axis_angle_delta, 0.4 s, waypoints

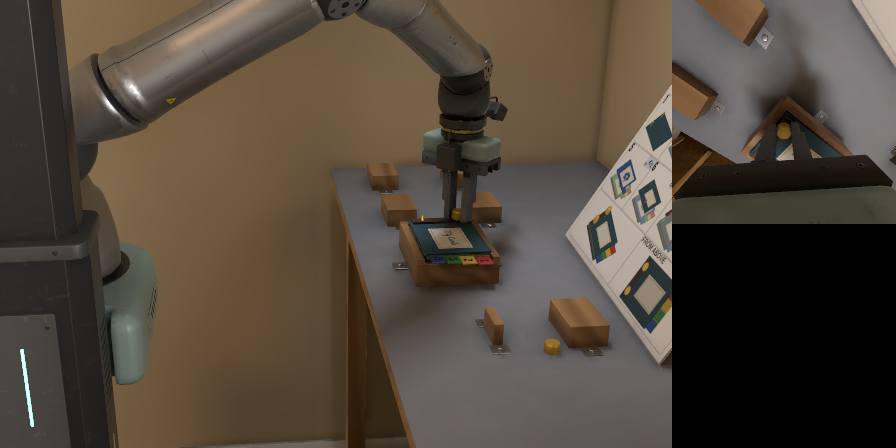R 263 -556 65, 0 0 -100, -72 -70 0, 19. Base. Camera -1010 -226 535, 93 -10 -35, -11 -99 0

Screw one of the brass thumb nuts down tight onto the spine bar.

position: 0.1 0.1 0.0; rotation: 0.00 0.00 -1.00 5.7; gripper: 1.1
base: 0.0 0.0 0.0
